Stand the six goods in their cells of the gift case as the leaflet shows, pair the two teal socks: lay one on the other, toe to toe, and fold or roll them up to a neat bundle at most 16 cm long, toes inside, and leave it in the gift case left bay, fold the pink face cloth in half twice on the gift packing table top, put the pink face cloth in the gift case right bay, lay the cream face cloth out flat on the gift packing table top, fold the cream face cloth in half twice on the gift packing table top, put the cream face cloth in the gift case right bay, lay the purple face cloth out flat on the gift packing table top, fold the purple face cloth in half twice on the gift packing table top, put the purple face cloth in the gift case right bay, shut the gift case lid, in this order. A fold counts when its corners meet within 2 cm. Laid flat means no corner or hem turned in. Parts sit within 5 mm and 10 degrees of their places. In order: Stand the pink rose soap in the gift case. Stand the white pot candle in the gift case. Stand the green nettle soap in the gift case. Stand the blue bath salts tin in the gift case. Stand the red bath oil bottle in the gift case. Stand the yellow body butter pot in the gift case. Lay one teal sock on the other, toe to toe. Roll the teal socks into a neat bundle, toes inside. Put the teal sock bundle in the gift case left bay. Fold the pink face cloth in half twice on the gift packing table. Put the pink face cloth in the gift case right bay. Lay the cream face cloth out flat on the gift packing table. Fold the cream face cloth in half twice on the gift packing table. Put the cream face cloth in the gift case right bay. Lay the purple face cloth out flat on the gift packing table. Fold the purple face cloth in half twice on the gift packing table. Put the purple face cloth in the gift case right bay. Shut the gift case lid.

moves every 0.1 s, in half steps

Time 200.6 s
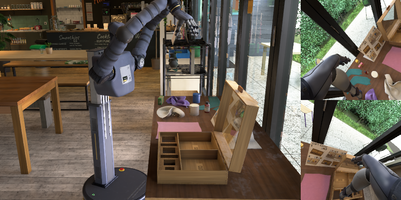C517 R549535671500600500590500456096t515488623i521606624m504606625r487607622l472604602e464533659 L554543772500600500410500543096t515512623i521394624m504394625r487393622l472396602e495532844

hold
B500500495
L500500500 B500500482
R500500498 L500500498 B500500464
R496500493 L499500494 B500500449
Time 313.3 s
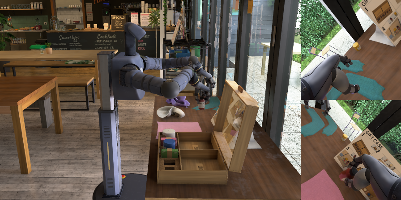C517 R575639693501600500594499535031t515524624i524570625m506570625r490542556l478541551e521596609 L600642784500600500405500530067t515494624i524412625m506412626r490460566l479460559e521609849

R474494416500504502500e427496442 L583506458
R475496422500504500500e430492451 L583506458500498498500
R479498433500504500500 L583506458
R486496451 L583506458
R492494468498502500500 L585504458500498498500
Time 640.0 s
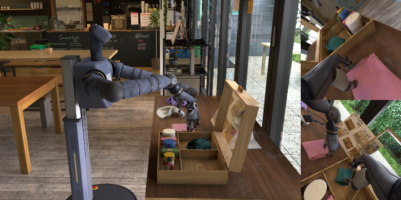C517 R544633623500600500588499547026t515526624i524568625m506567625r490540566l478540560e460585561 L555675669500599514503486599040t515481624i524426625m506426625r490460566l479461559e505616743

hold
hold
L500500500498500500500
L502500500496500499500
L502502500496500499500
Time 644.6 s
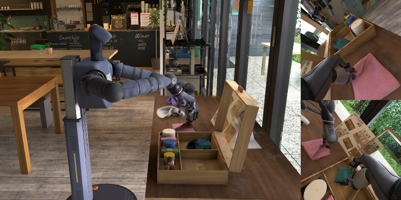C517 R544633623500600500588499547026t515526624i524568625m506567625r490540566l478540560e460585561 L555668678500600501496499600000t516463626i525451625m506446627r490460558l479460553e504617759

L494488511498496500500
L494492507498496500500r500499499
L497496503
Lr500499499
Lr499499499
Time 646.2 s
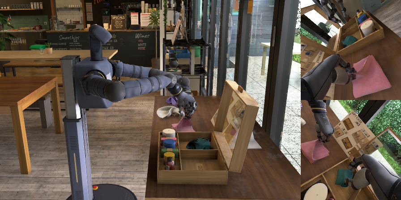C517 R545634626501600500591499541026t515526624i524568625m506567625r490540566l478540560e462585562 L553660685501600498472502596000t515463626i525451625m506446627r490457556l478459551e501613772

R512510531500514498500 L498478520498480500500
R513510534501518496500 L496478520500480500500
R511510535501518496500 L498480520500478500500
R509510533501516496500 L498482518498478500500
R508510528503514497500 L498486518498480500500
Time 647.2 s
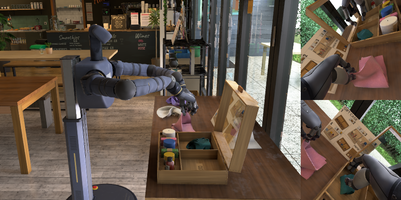C517 R549638638505600501597495523026t515526624i524568625m506567625r490540566l478540560e472585568 L553653695503600496437505578000t515463626i525451625m506446628r490457556l478459551e497609785

L499494516500478500500
L501494516500478498500e496490511
L500494518500480498500
L500494518498480500500
L501494516498480500500
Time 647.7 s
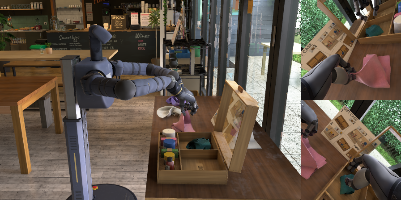C517 R549638638505600501597495523026t515526624i524568625m506567625r490540566l478540560e472585568 L553652699505600496423506564000t515463626i525452625m506446627r490457556l478459551e495607788

L501494516500480498500
L501494516500478498500
L499494516500478500500
L499494516500480500500
L501494516498480498500
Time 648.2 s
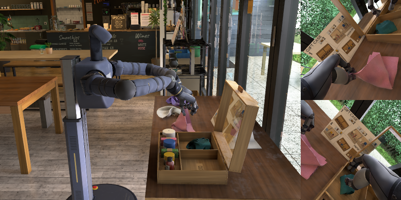C517 R549638637505600501597495523026t515526624i524568625m506567625r490540566l478540560e472585568 L553650704506600497413507549000t515463626i525452625m506446627r490457556l478459551e494607790

L501496516498478498500
L501496516500478500500
L501494516500480500500
L501494516500482500500
L499496514500484500500
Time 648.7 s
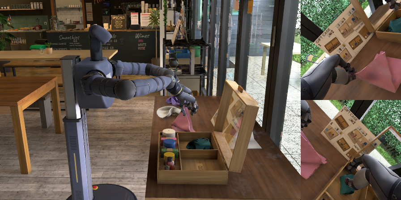C517 R549638637505600501597495523026t515526624i524568625m506567625r490540566l478540560e472585568 L553649708508600498405508530000t515463626i525452625m506446627r490457556l478459551e493608791

L498496510500486498500
L499498506500490498500
L499498504
hold
hold
L500500500
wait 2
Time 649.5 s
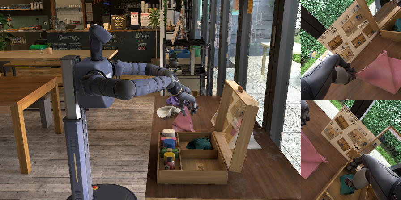C517 R549638637505600501597495523026t515526624i524568625m506567625r490540566l478540560e472585568 L553648710509600498404509525000t515463626i525452625m506446627r490457556l478459551e493608792

L496498499500496500500
L492496498500494500500e502492500
L486492497498492498500
L482488498499490496500
L478486499501486496500
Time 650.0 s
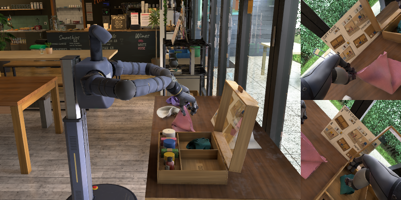C517 R549638637505600501597495523026t515526624i524568625m506567625r490540566l478540560e472585568 L550647709511599498402511517000t515463626i525452625m506446627r490457556l478459551e493607792

L474486498501484496500
L472486496499484496500
L472486496499484496500
L472484496501484496500
L472484496501486496500
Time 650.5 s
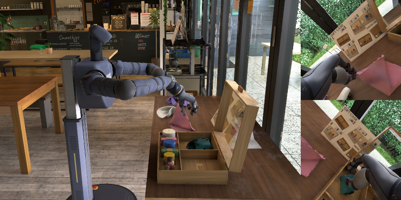C517 R549638638505600501597495523026t515526624i524568625m506567625r490540566l478540560e472585568 L543642709515599500401515503000t515463626i525452625m506446627r490457556l478459551e495607789

L476486497501488496500
L482490498500488498500
L488494499500492498500
L492496498500496498500
L496498499500498500500
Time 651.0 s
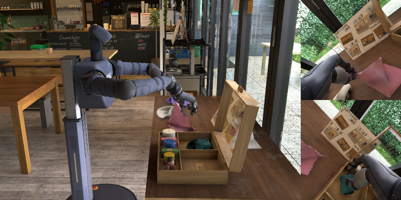C517 R549638637505600501597495523026t515526624i524568625m506567625r490540566l478540560e472585568 L539640708518598501402518495000t515463626i525452625m506447627r490457556l478459551e496606787

hold
hold
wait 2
R503502507502498502500t500502500i500498500m500498500
R507506514503496505500t500505499m500498499
R513512523504494509500t500502500i500498500m500499500e522496519
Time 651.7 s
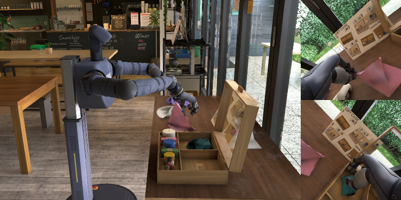C517 R550639640503600503597497525022t515529624i524566625m506565625r490540566l478540560e473585569 L539640708517598501402517495000t515463626i525452625m506447627r490457556l478459551e496606787

R518516532506490511500t500505499m500498500e527494524
R520518541508488512500t500499500i500501500m500501500e532502530
R523520546507486514500i500499500m500500501
R525522546509484516500m500501500
R527522547509484516500i500499500
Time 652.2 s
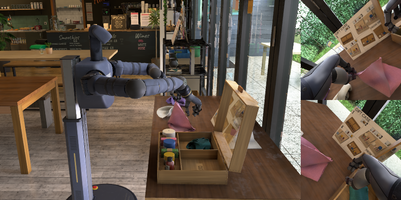C517 R556645651488599509593508537022t515529624i524565625m506566625r490540566l478540560e483586578 L539640708517598501402517495000t515463626i525452625m506447627r490457556l478459551e496606787

R524522548509486516500
R524522548509486516500
R524522548509486514500
R524522548509486514500
R524524548509484514500
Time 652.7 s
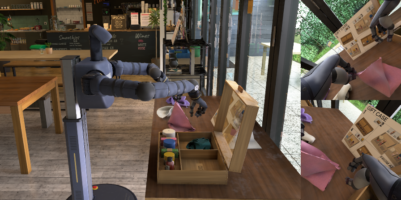C517 R562650665471595515585518550022t515529624i524565625m506566625r490540566l478540560e493594592 L539640708517598501402517495000t515463626i525452625m506447627r490457556l478459551e496606787

R527524547509484516500
R527524547509486516500
R521526545509486516500
R506534538507486516500
R492540527507488516500
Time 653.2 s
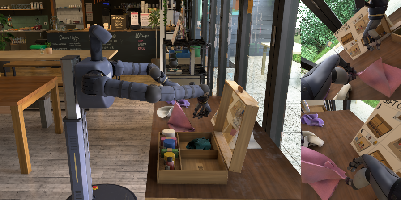C517 R566658677455588516573526563022t515529624i524565625m506566625r490540566l478540560e501603613 L539640708517598501402517495000t515463626i525452625m506447627r490457556l478459551e496606787

R483540515505490515500
R480536508503492513500
R485524505502494509500
R491516502501496506500
R496508501
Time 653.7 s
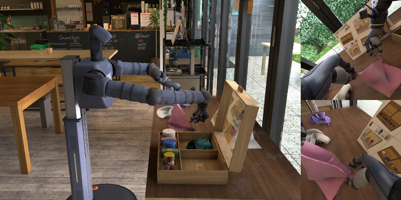C517 R562665678445582516566531568022t515529624i524565625m506566625r490540566l478540560e502609621 L539640708517598501402517495000t515463626i525452625m506447627r490457556l478459551e496606787

hold
hold
hold
R498504502
R493508503e498496491
R489516504
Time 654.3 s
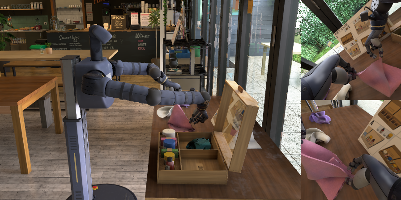C517 R561667679445582516566531568022t515529624i524565625m506566625r490540566l478540560e502609620 L539640708517598501402517495000t515463626i525452625m506447627r490457556l478459551e496606787

R487518503 L498500500
R485522505
R485520503
R489516502
R494508501
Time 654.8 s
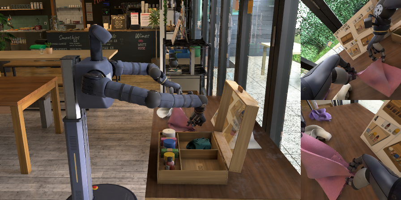C517 R557672679445582516566531568022t515529624i524565625m506566625r490540566l478540560e501611617 L539640708517598501402517495000t515463626i525452625m506447627r490457556l478459551e496606787

R498504502
hold
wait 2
Rt500504500i500496500m500495500
hold
Ri500496500
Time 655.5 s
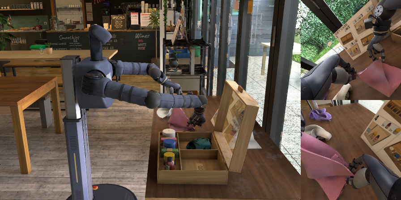C517 R557672680445582516566531568016t515531624i524562625m506562625r490540566l478540560e501611617 L539640708517598501402517495000t515463626i525452625m506447627r490457556l478459551e496606787

Rt500503500i500495500m500495500
Rt500503500m500495500
Rt500503500i500495500m500495500
Rt500503500i500495500m500495500
Rt500503500i500495500m500495500
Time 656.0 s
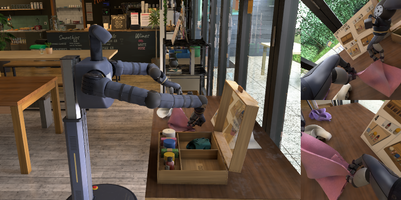C517 R557672680445582516566531568006t515535624i524556625m506556625r490540566l478540560e501611617 L539640708517598501402517495000t515463626i525452625m506447627r490457556l478459551e496606787

Rt500503500i500495500m500495500
Rt500504500i500495500m500495500
Rt500505500i500494499m500494500
Ri500494498m500494499
Rt500506498i499495498m500497498
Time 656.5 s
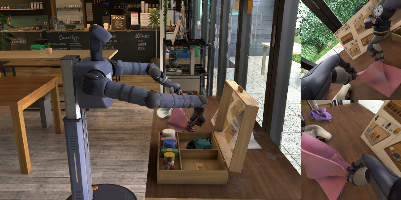C517 R557672680445582516566531568001t515535626i525550626m507551627r490540566l478540560e501611617 L539640708517598501402517495000t515463626i525452625m506447627r490457556l478459551e496606787

Rt501515495i497492497m499492495r500500498l501500498
Rt502523492i496489496m498489494r500500497
Rt502525491i496488496m498488494l501500497
Rr500500497
Rr500500497l500500498
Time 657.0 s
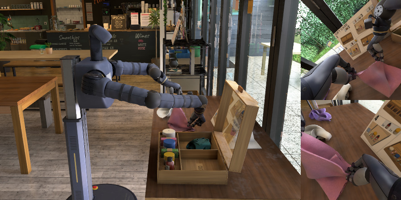C517 R557672680445582516566531568000t515535625i525549625m504550626r490540563l479540557e501611617 L539640708517598501402517495000t515463626i525452625m506447627r490457556l478459551e496606787

Rl500500498
Rr500500497l500500498
Rl500501498
R498496498500502498500r500501497l500501498 L500498502
R497492495499504496500r500501497l500501498 L502496502500502500500
R495486493499506494500l500501498 L503494505500504498500
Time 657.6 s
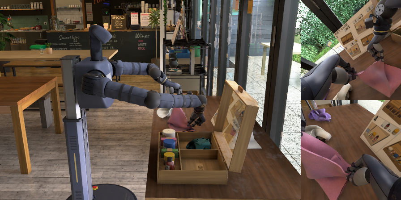C517 R557671679447583516568530567000t515536625i525550626m503550626r490541558l479541553e500611615 L539640709517598501402517496000t515463626i525452625m506447627r490457556l478459551e496606787

R492478490498508489500r500501498l500501498 L507492508498506498500
R491470486497512485500 L508490512498508498500
R489464483498514483500r499501499 L507488514500510498500
R488462481499514484500r499501499 L508488512501510496500
R488462481499516484500e478462442 L510486512501510496500
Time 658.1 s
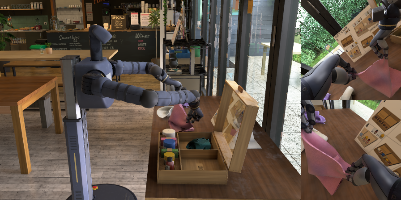C517 R555664676460590520578522559000t515536625i525550626m503550626r490542556l478542551e496605599 L541638711520598500402520503000t515463626i525452625m506447627r490457556l478459551e493605792

R488462481498516481500r500501500e478458450 L512484513498510498500e488484520
R487462483498514481500r500501500e481460457 L514480513498510498500
R487462483498514483500 L516476510499508496500
R487464483498516483500 L517476508499506494500
R489460485498516483500 L518474504499506494500
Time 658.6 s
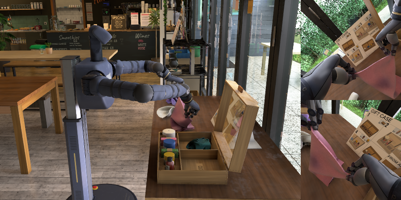C517 R553654671480595522588508546000t514536625i525550626m503550626r490543556l478542551e490594587 L545632714523597497403523511000t515463626i525452625m506447627r490457556l478459551e490602797

R490460488496514483500 L516476503499506496500
R494458489496514483500 L515476505499506496500
R494458490493516484500 L515476505499506496500
R494458490493516484500 L518474504499504496500
R494458490493516484500 L518474502499502496500
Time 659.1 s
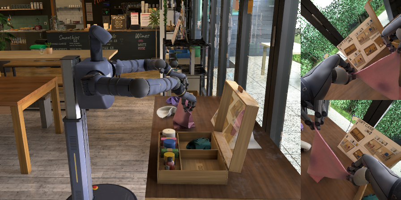C517 R551643668498598519594495533000t514536625i525550626m503550627r490543556l478542551e486586582 L550625715527596495405527516000t515463626i525452625m506447627r490457556l478459551e489600798

R494458490493516484500 L518476502501502496500e503486497
R496458491494516482500 L518476502501500496500e502486498
R498458491494516482500 L516476501499500496500e503490497
R498456491493516484500 L518476502e503490497
R504452493493514484500 L518476502498500498500e502490498
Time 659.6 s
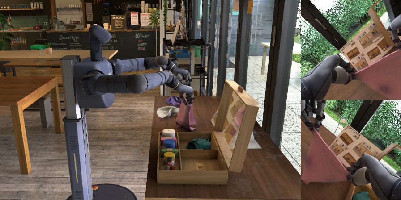C517 R551631665517598512596481519000t514537625i525551626m503551627r490543556l478542551e484581581 L555619715530595495406530517000t515463626i525452625m506447627r490457556l478459551e490597797

R515446495493510484500 L518474502499500496500
R523444497495508487500 L518476502
R525442497496508489500m502488493e503468515 L518476500499500496500
R523446499496508489500 L518478500
R518454500496506489500 L514480501
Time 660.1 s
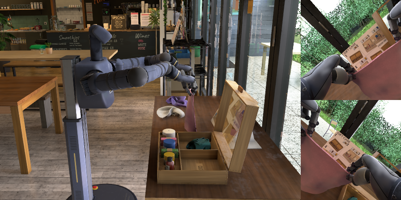C517 R557616664530595506595470511000t515537625i525551626m508551627r490543556l478542551e485574585 L560613715533594494407533517000t515463626i525452625m506447627r490457556l478459551e492595795

R515466499498504491500t502524491i495487495m497487493 L510486502500500498500
R511478498497504495500 L506492501
R506488499498502498500 L504494501
R502494500
hold
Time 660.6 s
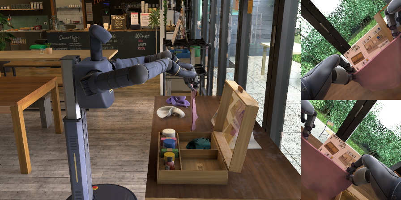C517 R560610664534594504594466509000t515537625i526550626m508551627r490543556l478542551e485572586 L562610715534594494407534517000t515463626i525452625m506447627r490457556l478459551e492594795

hold
hold
hold
hold
hold
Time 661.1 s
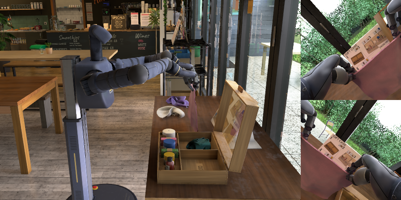C517 R560610664534594504594466509000t515537625i526550626m508551627r490543556l478542551e485572586 L562610715534594494407534517000t515463626i525452625m506447627r490457556l478459551e492594795

hold
hold
hold
hold
hold
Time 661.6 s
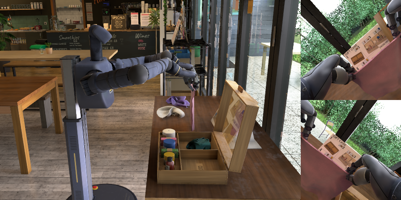C517 R560610664534594504594466509000t515537625i526550626m508551627r490543556l478542551e485572586 L562610715534594494407534517000t515463626i525452625m506447627r490457556l478459551e492594795

hold
hold
hold
hold
hold
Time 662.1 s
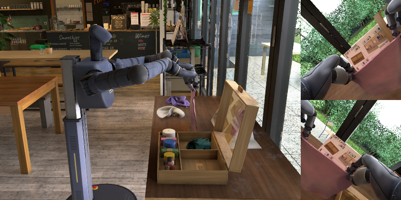C517 R560610664534594504594466509000t515537625i526550626m508551627r490543556l478542551e485572586 L562610715534594494407534517000t515463626i525452625m506447627r490457556l478459551e492594795

hold
hold
hold
hold
hold
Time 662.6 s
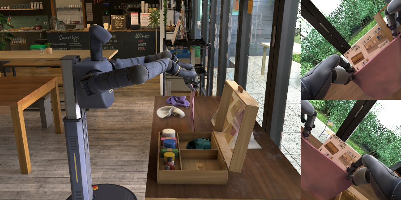C517 R560610664534594504594466509000t515537625i526550626m508551627r490543556l478542551e485572586 L562610715534594494407534517000t515463626i525452625m506447627r490457556l478459551e492594795

hold
hold
hold
hold
hold
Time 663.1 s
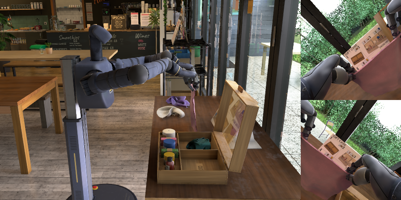C517 R560610664534594504594466509000t515537625i526550626m508551627r490543556l478542551e485572586 L562610715534594494407534517000t515463626i525452625m506447627r490457556l478459551e492594795

hold
hold
hold
hold
hold
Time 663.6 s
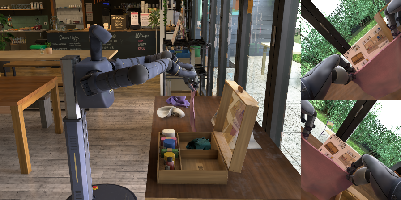C517 R560610664534594504594466509000t515537625i526550626m508551627r490543556l478542551e485572586 L562610715534594494407534517000t515463626i525452625m506447627r490457556l478459551e492594795

hold
hold
hold
hold
hold
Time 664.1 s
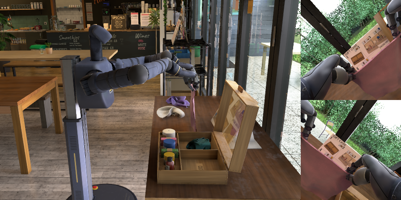C517 R560610664534594504594466509000t515537625i526550626m508551627r490543556l478542551e485572586 L562610715534594494407534517000t515463626i525452625m506447627r490457556l478459551e492594795

hold
hold
hold
hold
hold
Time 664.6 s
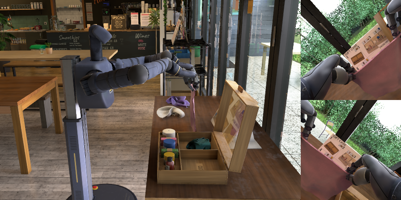C517 R560610664534594504594466509000t515537625i526550626m508551627r490543556l478542551e485572586 L562610715534594494407534517000t515463626i525452625m506447627r490457556l478459551e492594795

hold
hold
hold
hold
hold
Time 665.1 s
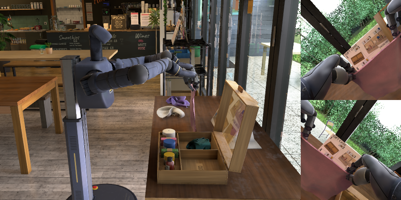C517 R560610664534594504594466509000t515537625i526550626m508551627r490543556l478542551e485572586 L562610715534594494407534517000t515463626i525452625m506447627r490457556l478459551e492594795

hold
R508502500 L506502501
R516504501 L516504503
R526508504500502500500 L526506504500498500500
R532512505 L532510505
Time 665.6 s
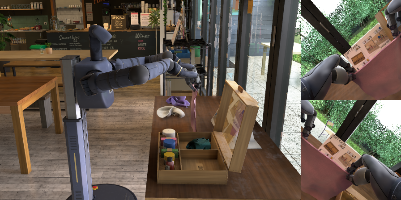C517 R563611664534594504594466509000t515537625i526550626m508551627r490543556l478542551e487572588 L565611716534594494407534516000t515463626i525452625m506447627r490457556l478459551e493594794

R527524506 L527522506500498500500
R515534505500502500500 L515532507
R491534502e504510501 L489532506
R465530503500500502500e496504491 L464528505500498502500
R451522502499500504500e491500486 L450524504499500504500
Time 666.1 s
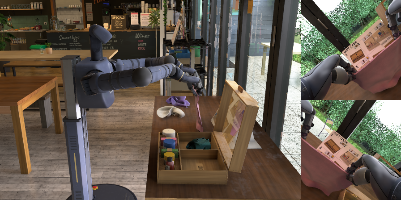C517 R564619666533594503594467508000t515537625i526550626m508551627r490543556l478542551e489575589 L566619717533594495407533515000t515463626i525452625m506447627r490457556l478459551e492598795

R447520499499500504500 L449520501501500504500
R451524500499500506500 L453524502501500506500
R455530500498500508500 L454530502501500506500e486502515
R459534501500500508500 L456532503502500509500
R458534503501500506500 L457532501502500509500
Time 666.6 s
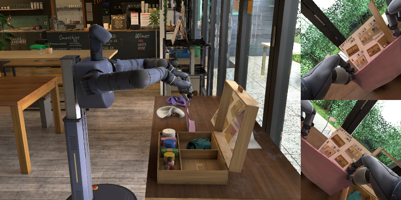C517 R551626666528596503596472508000t515537625i526550626m508551627r490543556l478542551e487577586 L553626718528596496405528515000t515463626i525452625m506447627r490457556l478459551e488600799

R457534501499500506500 L459536501500500508500
R459536501498500508500 L461536502501500506500
R461538502500500510500 L461538502503500507500
R463540500498500508500e500510498 L463540502502500509500
R465540501498500508500e502508500 L465540501500500508500
